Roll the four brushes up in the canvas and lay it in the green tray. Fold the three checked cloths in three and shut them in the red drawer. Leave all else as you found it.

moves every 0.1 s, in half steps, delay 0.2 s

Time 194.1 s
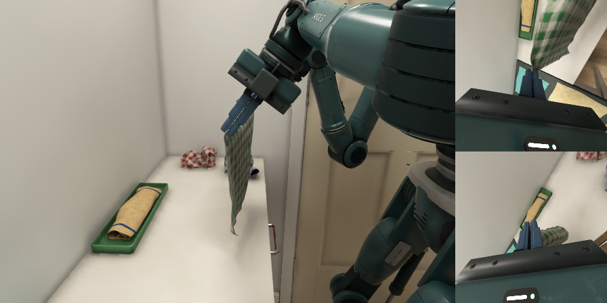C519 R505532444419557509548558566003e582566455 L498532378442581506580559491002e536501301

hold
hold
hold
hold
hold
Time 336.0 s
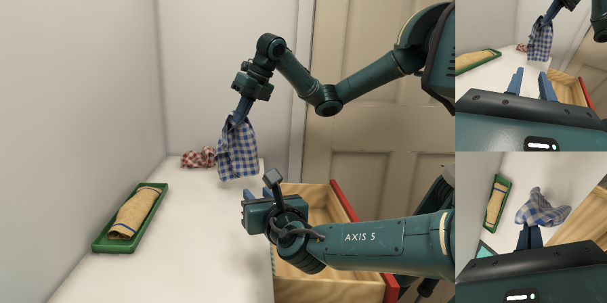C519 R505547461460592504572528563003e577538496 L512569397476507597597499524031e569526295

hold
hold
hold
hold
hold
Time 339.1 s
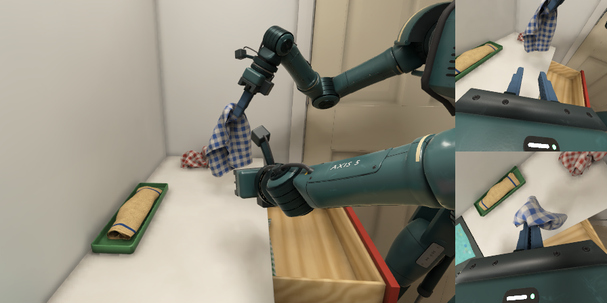C519 R504541458452588508535511593003e575532499 L510561401478530593597500523031e561509296

R499488492514476503500 L495482508488502497500
R499488490514474503500 L495482508486502499500
R499488490514474503500 L495482508486502499500
R499488492516476502500 L493484507488500497500
R499488492516476502500e495480510 L493484507488500497500
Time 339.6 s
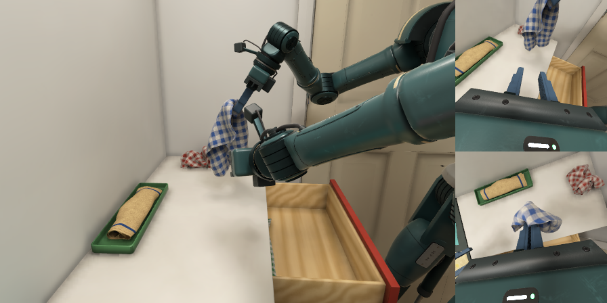C519 R504538455448585508512498599003e574529500 L508556403481542589598500521031e556496300

R499488490514474503500 L495482508486502497500
R499488492514476503500 L495482508488502497500
R499490492512478503500 L495486506488500497500
R499490494510484503500 L496490504490500499500
R500494496506490501500 L498492502494500499500
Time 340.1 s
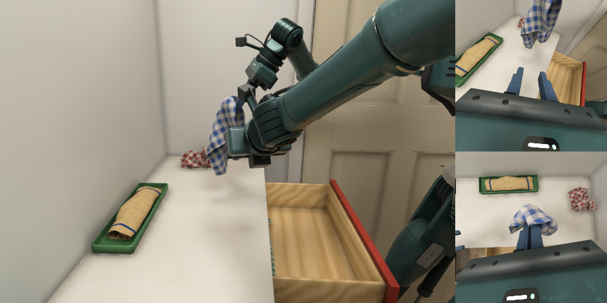C519 R504535453444582507488484598003e573525502 L507551405483553583598500520031e552481307

R500498498504494500500 L498496500
hold
hold
hold
hold
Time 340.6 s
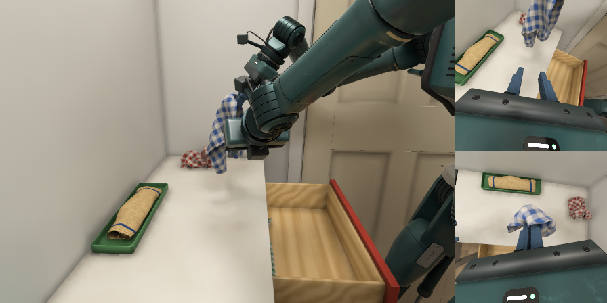C519 R504534452442581506479478595003e573523503 L506550405483557580598500521031e552476310

hold
L500500502
hold
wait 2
L501498508502500500503
L502494518504498500500
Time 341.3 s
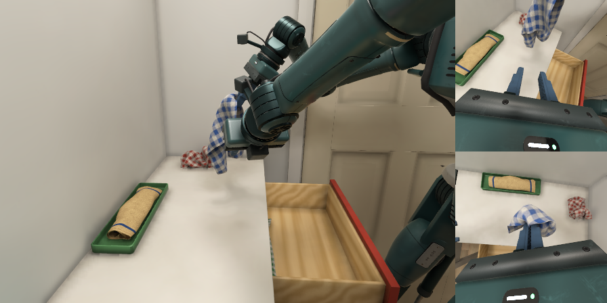C519 R504534452442581506480478595003e573523503 L506550406483557580598500521031e551476311

L505490529508496503500
L509488537510494503500
L508484541510494503500
L508482545510494503500
L508484547512494503500
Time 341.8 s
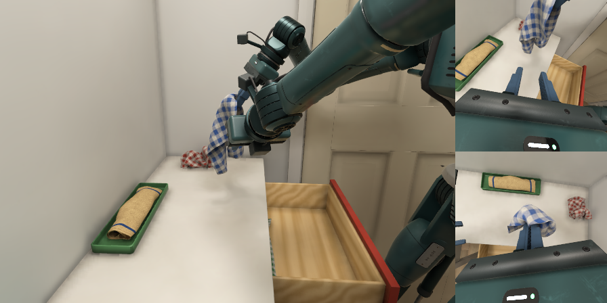C519 R504534452442581506480478595003e573523503 L507548412480553583597500523034e551479311

L508488547512496503500
L504492545510496503500
L500498544508496503500
L494506542504498500500
L493510535
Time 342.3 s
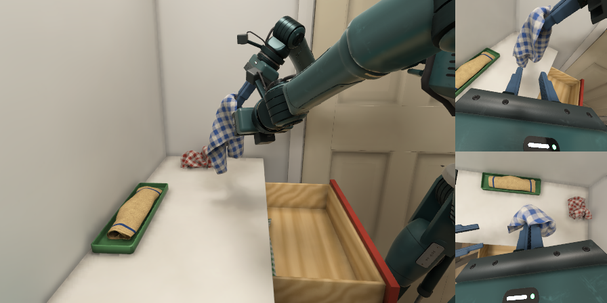C519 R504534452442581506480478595003e573523503 L509544425475544586596500528034e548487314

L493508527
L494506520
L497504510
hold
hold
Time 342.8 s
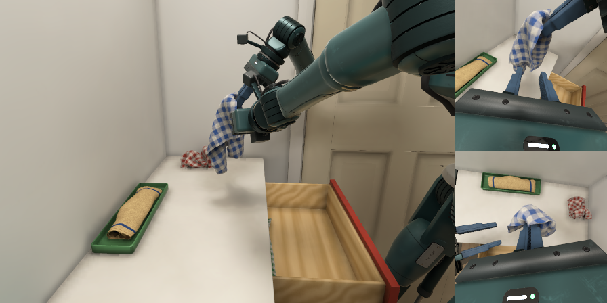C519 R504534452442581506480478595003e573523503 L507546433474542587596500529034e545491321

hold
L498502504
L495506508
L495508514
L494510518
L494512520
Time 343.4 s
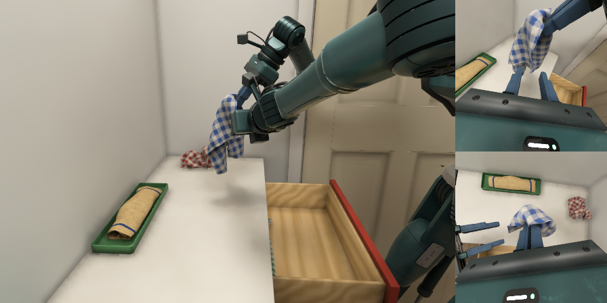C519 R504534452442581506480478595003e573523503 L507546435474542587596500529034e544492322

L494512522
L494512522
L492510517
L497506514
L497504510
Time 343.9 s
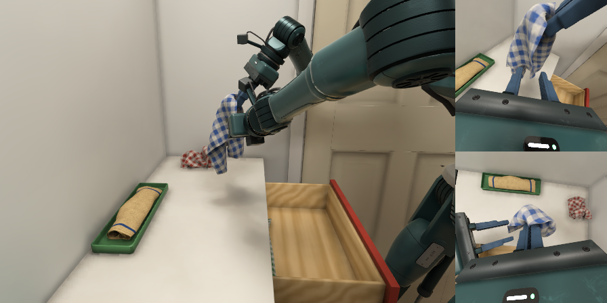C519 R504534452442581506480478595003e573523503 L505549440474542587596500529034e543495328

hold
hold
hold
L500500500500500500492
hold
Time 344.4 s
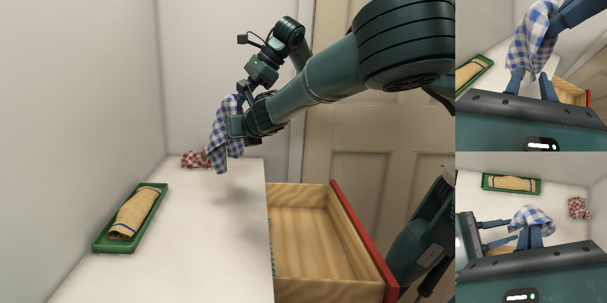C519 R504534452442581506480478595003e573523503 L504551442474542587596500529034e542496330

L500500500500500500492
hold
L500500500500500500492
hold
L500500500500500500495
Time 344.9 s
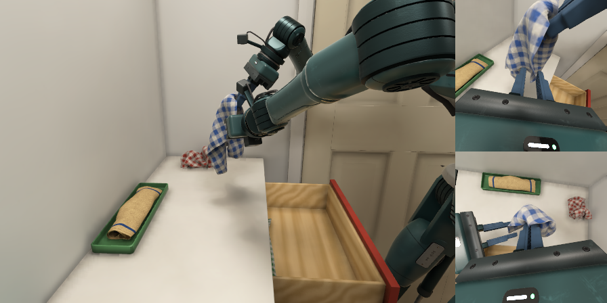C519 R504534452442581506480478595003e573523503 L504551442474542587596500529021e542496330

hold
L500500500500500500497
hold
L500500500500500500497
hold
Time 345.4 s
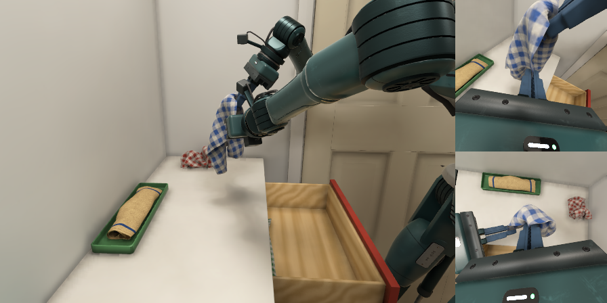C519 R504534452442581506480478595003e573523503 L504551442474542587596500529003e542496330

hold
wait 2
R500500502502494498500 L498498496
R500502502506490499500 L497496494498500500500
R500500502510486499500 L497494490
R500500500514480497500 L497494486496500500500
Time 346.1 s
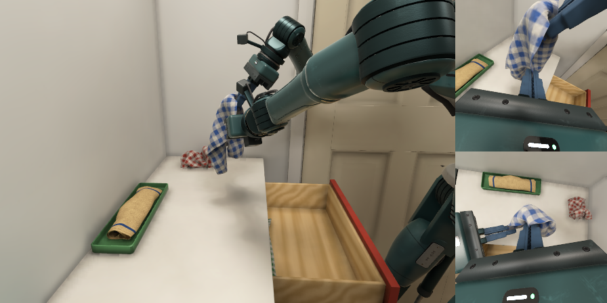C519 R504534452442581506478478595003e573523503 L504550442474542587596500529002e542496330

R500498500516476496500 L496492482496502498500
R500500500516474496500 L496490482494502497500
R500500498516474496500 L496490482
R500498498518474498500 L498492484496500500500
R500498500518474498500 L496492482494502497500
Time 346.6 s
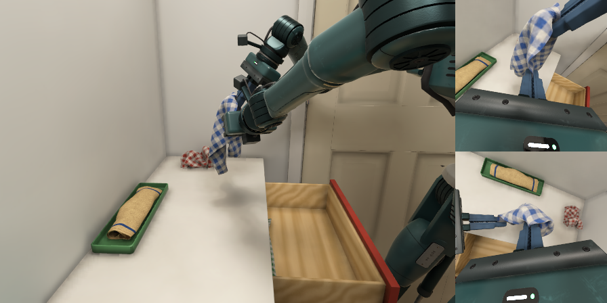C519 R504534452443582506462468587003e573521505 L503549438475545586596500528002e543489329

R500500500518474496500 L494490481494502499500
R500500500516474496500 L496490484494504503500
R500500498516474496500 L498490482491508509500
R500498500516474498500 L498488484489514515500
R500498500516474498500 L498488484488518519500
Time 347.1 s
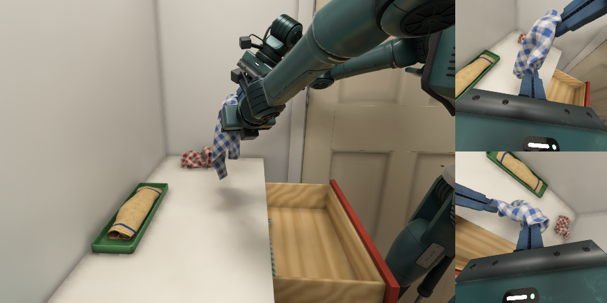C519 R504534452445583506441456568003e572517506 L502546434476549584596501527002e544482328

R500500500516474496500 L498488484488518521500
R500500500516474496500 L496488484486518523500
R500500500516474496500 L498490484486518523500
R500500500516474498500 L497488486486518523500
R500500500516474498500 L497488486488518521500
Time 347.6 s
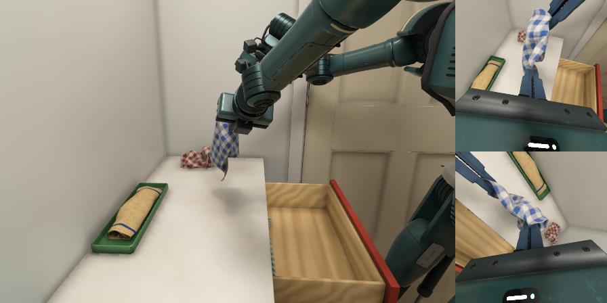C519 R504533452446584505424449540003e572514507 L501543428480556581597522510002e546473328

R500500500514478497500 L497490486490516517500
R500500500510484497500 L497494490491512513500
R500500500508488499500 L499494494493508509500
L500498496497504506500
L500500498
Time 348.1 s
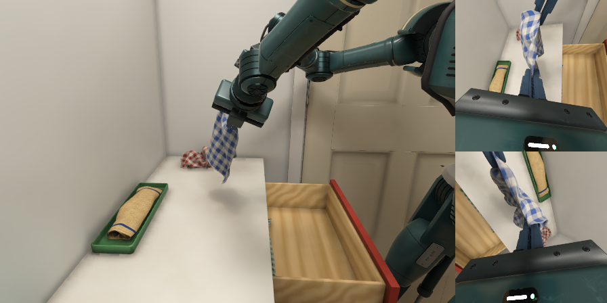C519 R504534451448585505416448516003e571512507 L500540424481561577592539492002e547468329

hold
hold
hold
hold
hold
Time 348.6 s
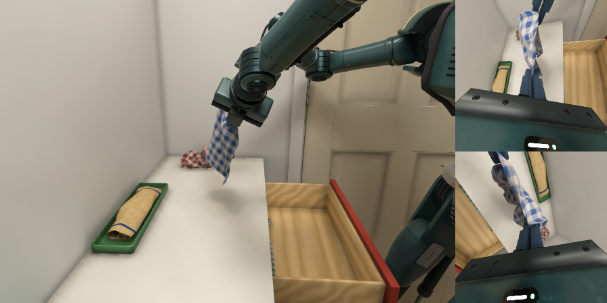C519 R504534452447585505416447513003e571512507 L501540424481561577591541490002e548467328

hold
hold
hold
hold
hold
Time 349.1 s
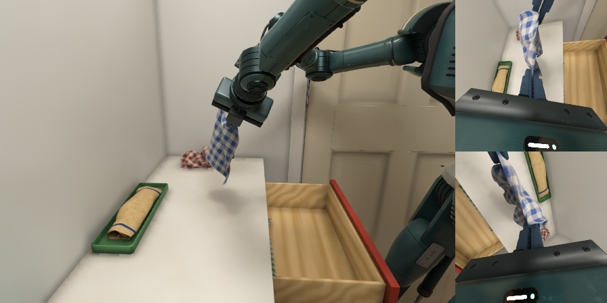C519 R504534452447585505416447513003e571512507 L501540424481561577591541490002e548467328

R500500502500500500509
hold
R500500500
hold
hold
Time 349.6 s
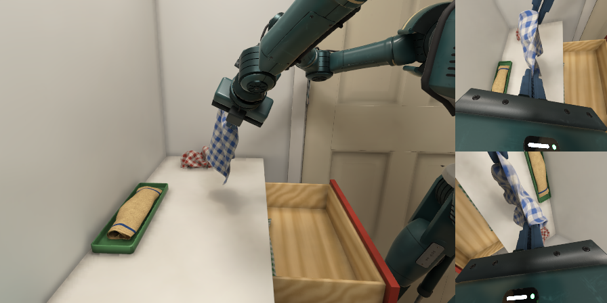C519 R504534452447585505416447513004e571512507 L501540424481561577591541490002e548467328

hold
hold
hold
hold
hold
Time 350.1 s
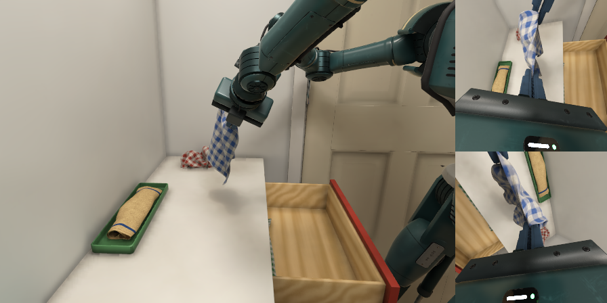C519 R504534452447585505416447513004e571512507 L501540424481561577591541490002e548467328

L500500498
L498498496
L499498492498500500500
L499498490
L499498490498498500500
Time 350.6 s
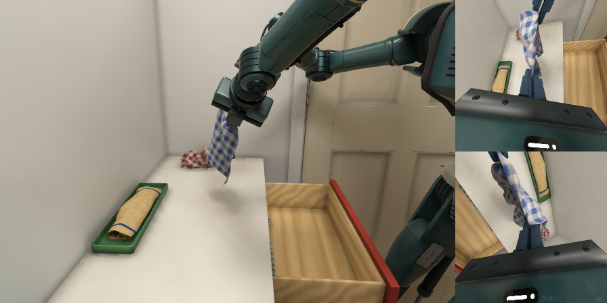C519 R504534452447585505416447513004e571512507 L500539423481561577591541490002e548467328

L499496488
L499496488498500502500
L499498486
L499498486498500500500
L499498486
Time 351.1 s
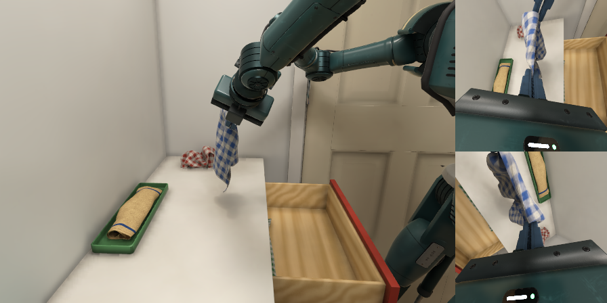C519 R504534451447585505416447513004e571512507 L500539421480562575591541490002e549465327

L499496490498498500500
L499498490
L499498490498500500500
L499498488
L499498488498500502500
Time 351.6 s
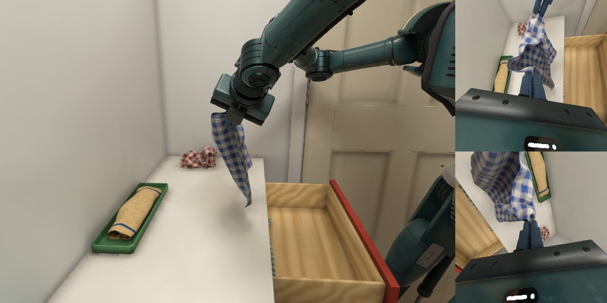C519 R504534452447585505416447513003e571512507 L500538417479564574591541490002e550463326

L499498490
L499496490498500500500
L499498490498498500500
L499498492498498500500
L499498492498500500500
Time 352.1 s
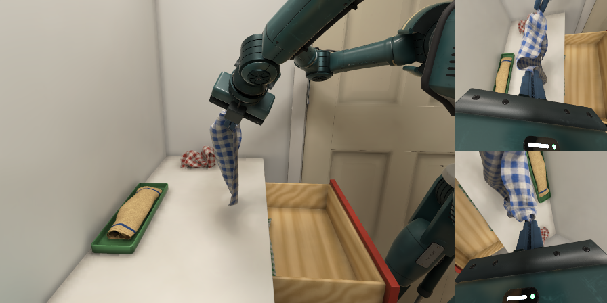C519 R504534452447585505416447513003e571512507 L499537414479565573591541490002e551462324

hold
hold
hold
hold
hold
